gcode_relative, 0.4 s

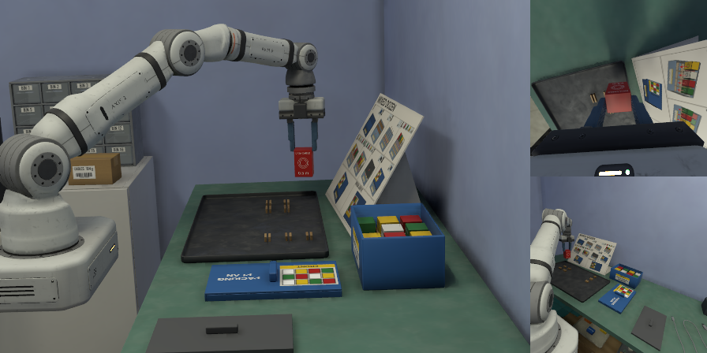R 581 508 148, 1 1 -100, 99 -12 1, 44. Base. Camera 572 -1500 520, -4 98 -22, 100 4 -4

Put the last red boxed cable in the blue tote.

G91 G1 X20.8 Y-80.2 Z35.3 A0.0 B-0.2 C-13.5 S33.9
